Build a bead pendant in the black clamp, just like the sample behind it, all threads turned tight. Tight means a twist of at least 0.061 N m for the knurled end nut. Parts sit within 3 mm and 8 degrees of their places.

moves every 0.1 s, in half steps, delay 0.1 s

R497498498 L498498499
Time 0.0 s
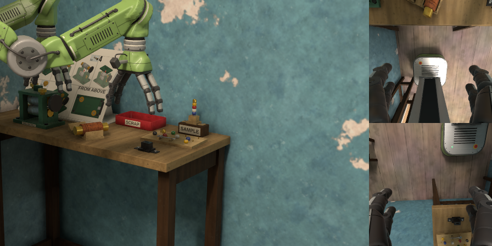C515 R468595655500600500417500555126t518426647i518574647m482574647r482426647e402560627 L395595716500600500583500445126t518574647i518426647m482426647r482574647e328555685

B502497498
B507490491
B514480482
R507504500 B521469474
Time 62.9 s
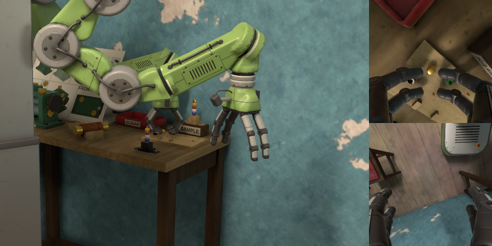C515 R536608604500600500440500580126t518426647i518574647m482574647r482426647e464573598 L486644765499600500598501519021t518519631i518481631m482482631r482519631e431583710

L498506498
hold
hold
hold
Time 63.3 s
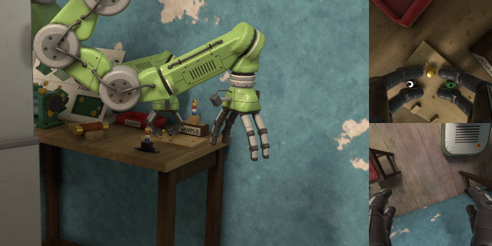C515 R536608604500600500440500580126t518426647i518574647m482574647r482426647e464573598 L486646765500600500598500519021t518519631i518481631m482482631r482519631e431583710

Lm500499500
Lt500493500i500505500m500505500r500495500
Lt500494500
Li500505500m500505500r500495500
Lt500497500i500505500m500505500r500495500
Lt500502500i500501500m500505500r500495500
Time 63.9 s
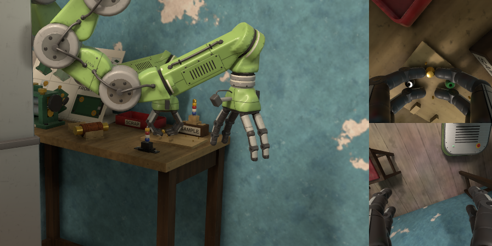C515 R536608604500600500440500580126t518426647i518574647m482574647r482426647e464573598 L486646765500600500598500519012t518513631i518485631m482486631r482514631e431583710

Li500499500m500505500r500495500
Lm500505500r500495500
Lm500505500r500495500
Lt500499499i500502499m500501499r500499499
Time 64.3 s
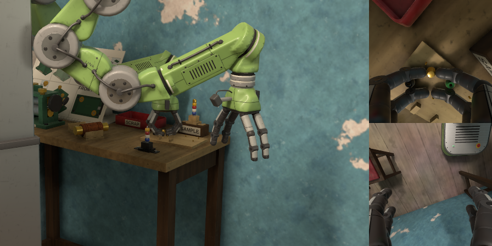C515 R536608604500600500440500580126t518426647i518574647m482574647r482426647e464573598 L486646765500600500598500519013t518515631i518486631m482492631r482508630e431583710

Lt500496499i500505498m500502498r500498498
L498498500
L498492500
L498482500m500502499
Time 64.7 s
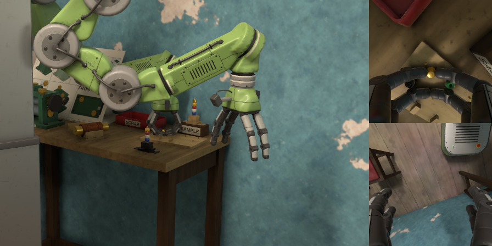C515 R536608604500600500440500580126t518426647i518574647m482574647r482426647e464573598 L486646765499600500598500519010t518513630i518487630m482493630r482507630e431583710

L498470498500496500500
L499460494500484500500
L501458488500468500500
L502462482500446500500
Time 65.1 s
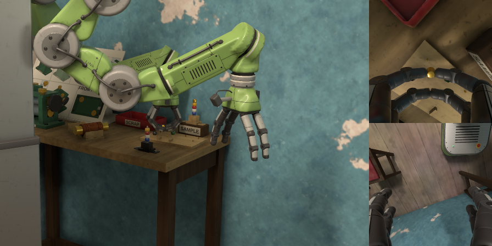C515 R536608604500600500440500580126t518426647i518574647m482574647r482426647e464573598 L486641764500600500597500524010t518513631i518487630m482493630r482507630e431583710

L503470476500426500500
L502478474500412500500
L498482473500406500500
L497482475500404500500
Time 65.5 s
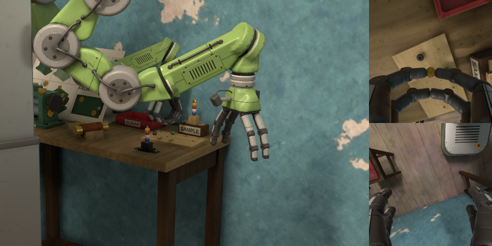C515 R536608604500600500440500580126t518426647i518574647m482574647r482426647e464573598 L486635760500600501573500568010t518513631i518487630m482493630r482507630e430584707

L495482474500402500500
L493484476498402500500
L491484477498404500500
L487486477500404500500
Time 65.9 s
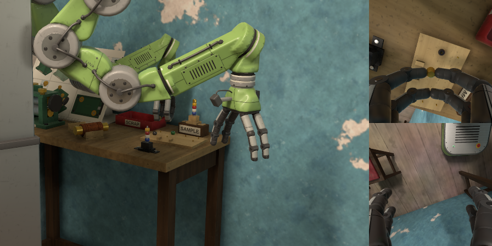C515 R536608604500600500440500580126t518426647i518574647m482574647r482426647e464573598 L486631754500600501510499599010t518513631i518487630m482493630r482507630e429586705

L485486476500404500500
L483486476500404500500
L479488475498404500500
L477488473498404500500
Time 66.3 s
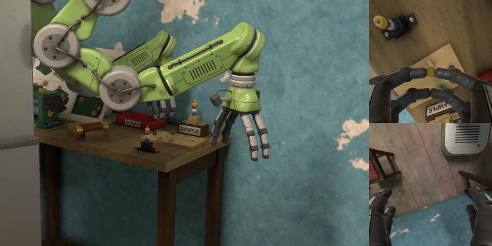C515 R536608604500600500440500580126t518426647i518574647m482574647r482426647e464573598 L483628750500600501450499587010t518513631i518487630m482493630r482507630e426588702

L476488470500404500500
L476490468500402500500
L475492466498402500500
L475492464498404500500
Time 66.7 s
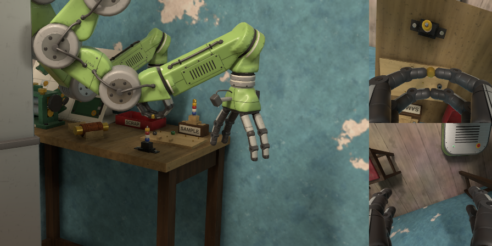C515 R536608604500600500440500580126t518426647i518574647m482574647r482426647e464573598 L478626743500600501403500524010t518513631i518487630m482493630r482507630e422591697

L474490462500404500500
L474492458500404500500
L477494456498404500500
L479494455498408500500t500497498i500503500
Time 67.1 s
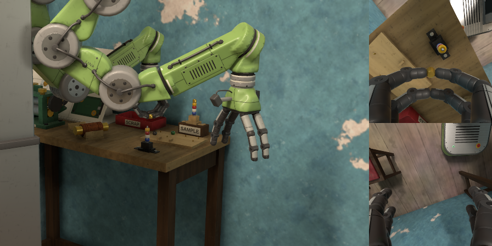C515 R536608604500600500440500580126t518426647i518574647m482574647r482426647e464573598 L473624735500600501411501455010t518513631i518487630m482493630r482507630e416590691

L481494457500416502500
L485496466500430502500
L491498476500452500500
L495498487500472498500
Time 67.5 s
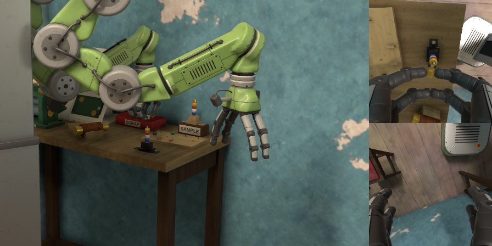C515 R536608604500600500440500580126t518426647i518574647m482574647r482426647e464573598 L469623727499600501453500412010t518512630i518487631m482493630r482507630e410588686

Le489468494
L498500500498498500500
hold
hold
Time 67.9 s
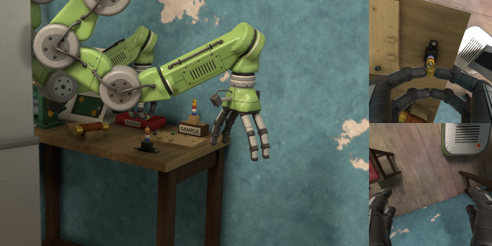C515 R536608604500600500440500580126t518426647i518574647m482574647r482426647e464573598 L469623725500600501464501407010t518512630i518487631m482493630r482507630e409589685

L498502498
L498506498
L500512498e500502498
L500516500t500499499i500504497e497502497
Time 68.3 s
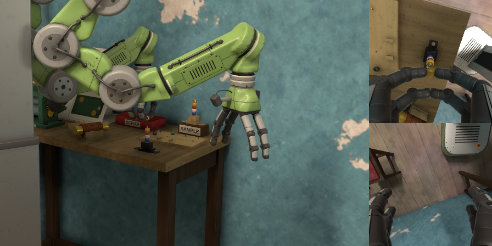C515 R536608604500600500440500580126t518426647i518574647m482574647r482426647e464573598 L469623725500600500464500407010t518512630i518487631m482493630r482507630e409589685

L500520500
L498520500
L500514500
L498510498
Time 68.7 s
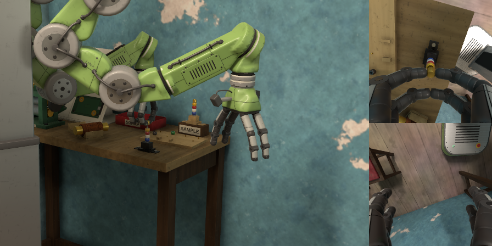C515 R536608604500600500440500580126t518426647i518574647m482574647r482426647e464573598 L469628725500600500464500407010t518513630i518488630m482493630r482507630e408590684

L498508498
hold
L498500500
hold
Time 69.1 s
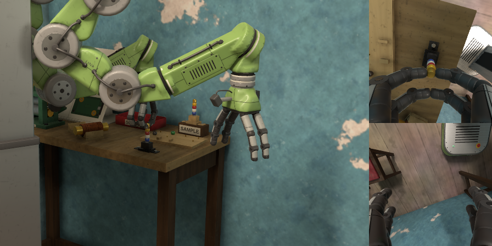C515 R536608604500600500440500580126t518426647i518574647m482574647r482426647e464573598 L469630725500600500464500407009t518513630i518488630m482493630r482507630e408591684

hold
L500500502500514500500t500497499i500503499m500503499r500497499
L501500504500530500500
L503500507500552500500
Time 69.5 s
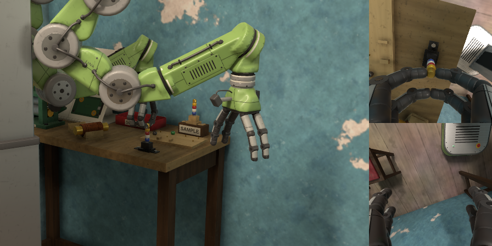C515 R536608604500600500440500580126t518426647i518574647m482574647r482426647e464573598 L469630725500600500463500407009t518513630i518488630m482493630r482507630e408591684

L504500509500572500500i500504499
L507500508500590500500
L510500508500604500500
L513500507500610500500
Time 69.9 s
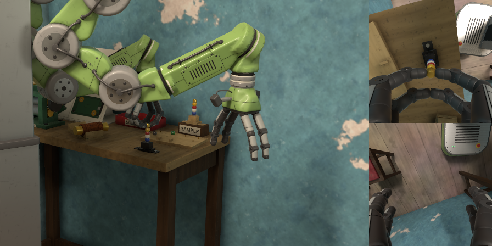C515 R536608604500600500440500580126t518426647i518574647m482574647r482426647e464573598 L471630727500600500421500438009t518513630i518488630m482494630r482506630e410589685

L514500503500612500500
L515500499500612500500
L515500495500612498500
L514500493500612498500
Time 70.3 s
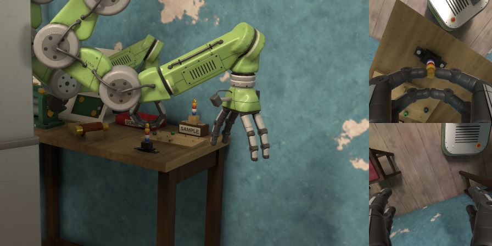C515 R536608604500600500440500580126t518426647i518574647m482574647r482426647e464573598 L474630727500600500401500515009t518513630i518488630m482494630r482506630e412586686

L510500490500612500500
L509500488500614500500
L507500485500612500500
L503500484500612498500
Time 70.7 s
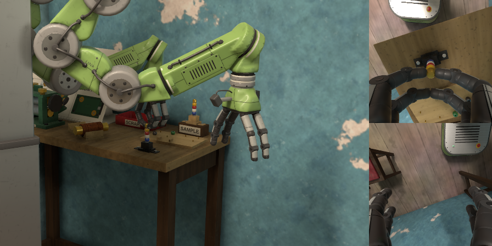C515 R536608604500600500440500580126t518426647i518574647m482574647r482426647e464573598 L477630726500600499445500583009t518513630i518488630m482494630r482506630e413583686

L499500484500612498500
L496500483500612500500
L494500482500612500500
L491500484500612500500
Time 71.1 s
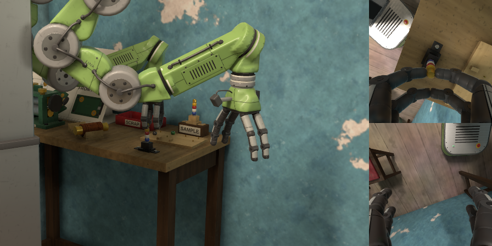C515 R536608604500600500440500580126t518426647i518574647m482574647r482426647e464573598 L477630723500600500513500599009t518513630i518488630m482494630r482506630e411580685

L488500487500612500500
L486500489500612500500
L483500492500612500500
L480500496500612500500
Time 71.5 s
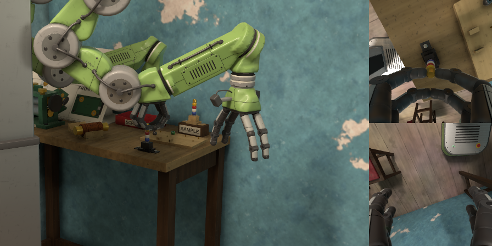C515 R536608604500600500440500580126t518426647i518574647m482574647r482426647e464573598 L476630720499600500582501557009t518513630i518488630m482494630r482506630e408577683

L480500500498612500500
L481498502498612500500
L482500506500614500500
L484500509500612500500e491496496
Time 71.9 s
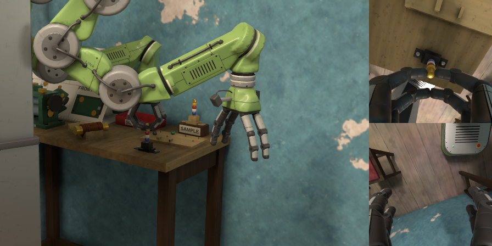C515 R536608604500600500440500580126t518426647i518574647m482574647r482426647e464573598 L472630719499600500598501479009t518513630i518488630m482494630r482506630e405574681

L487500512500608500500e496504499
L492500510500594500500e498502500
L494500509500574500500
L495500505500542500500
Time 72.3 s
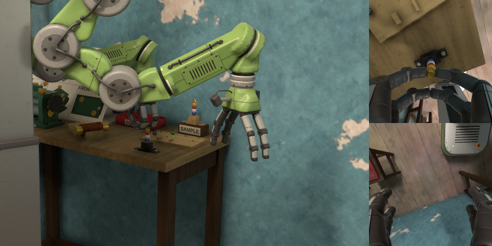C515 R536608604500600500440500580126t518426647i518574647m482574647r482426647e464573598 L469630721500600501546501411009t518513630i518488631m482494630r482506630e404573681

hold
L498500500500502500500
hold
Lt500498499i500503498m500502499r500498499
L498500500500498500500t500499500i500501500m500501500r500499500
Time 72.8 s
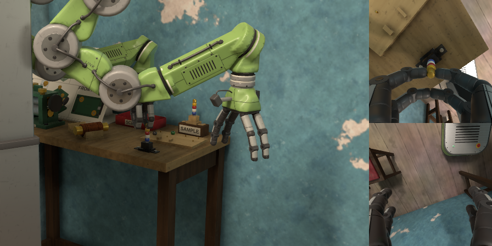C515 R536608604500600500440500580126t518426647i518574647m482574647r482426647e464573598 L469630722500600501528501404009t518513630i518488631m482494630r482506630e404573681

L498500498500496500500t500501500i500499500m500499500r500501500
L499500496500484500500t500502500i500499500
L499500494500468500500t500502500i500498500m500498500r500502500
L504498493500442500500t500503500i500497500m500497500r500503500
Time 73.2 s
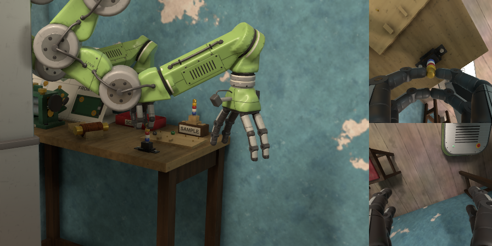C515 R536608604500600500440500580126t518426647i518574647m482574647r482426647e464573598 L469630722500600501533501406012t518514630i518486631m482493630r482507630e404573681

L506498489500416500500t500504500i500495500m500493500r500507500
L508496490500398500500t500502500i500497500m500492500r500508500
L512498490500388500500i500499500
L516498491500382500500
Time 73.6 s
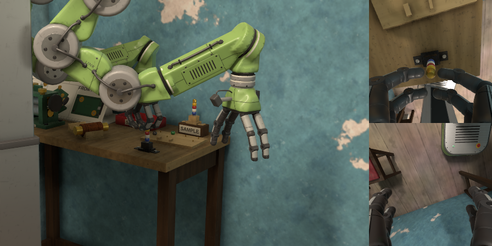C515 R536608604500600500440500580126t518426647i518574647m482574647r482426647e464573598 L470630720499600500572501431019t518518630i518483631m482488630r482512630e405576681

L515498495500380500500
L516496501500382500500m500499500
L516496503500382500500
L513498507500382500500
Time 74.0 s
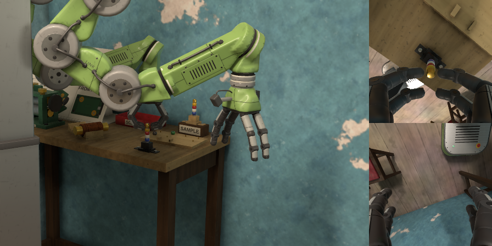C515 R536608604500600500440500580126t518426647i518574647m482574647r482426647e464573598 L474629719499600500598501520019t518517630i518483631m482483630r482517630e408580683

L512498511500382500500
L509498514500382500500
L505498515500382500500
L502498517500382500500
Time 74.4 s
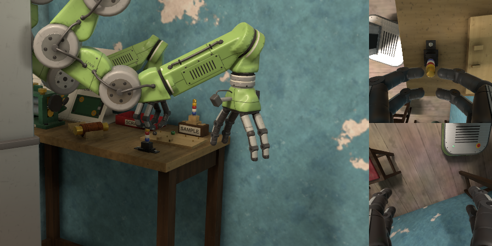C515 R536608604500600500440500580126t518426647i518574647m482574647r482426647e464573598 L477629721500600499548501588019t518517630i518483631m482483630r482517630e412583685

L498496518500384500500
L494496517500382500500
L491498514500382500500
L487498514500382500500
